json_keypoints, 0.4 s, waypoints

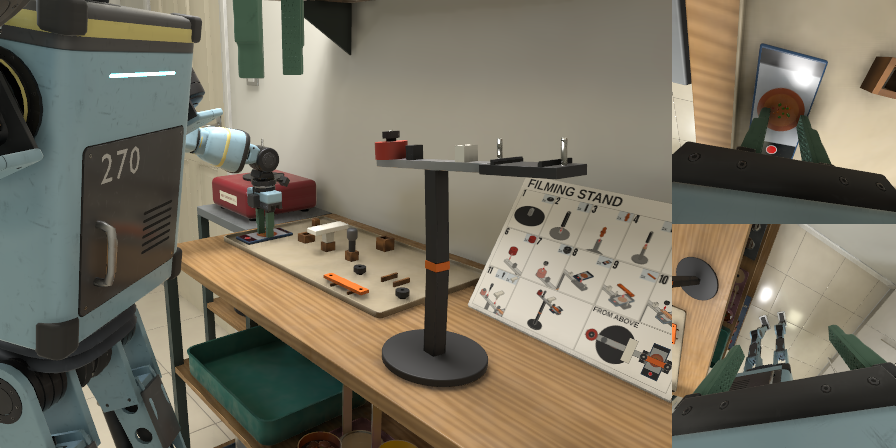R 373 -218 495, 0 0 -100, 0 -100 0, 110. L 6 743 26, 0 0 -100, 79 -62 0, 36. Base. Camera 556 -756 498, -21 94 -27, 97 22 0
{"right": {"points": [372.7, -217.6, 614.6, 373.0, -152.6, 494.6, 373.2, -282.6, 494.5]}, "left": {"points": [6.1, 743.7, 145.9, 28.3, 726.0, 26.0, -15.8, 760.8, 25.8]}, "base": [0.0, 0.0, 0.000]}

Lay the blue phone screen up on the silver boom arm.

{"right": {"points": [373.0, -216.3, 614.9, 373.0, -151.3, 494.9, 373.1, -281.3, 494.9]}, "left": {"points": [5.6, 740.3, 137.9, 27.5, 721.2, 18.1, -16.6, 756.0, 17.7]}, "base": [-0.5, 0.4, 0.000]}
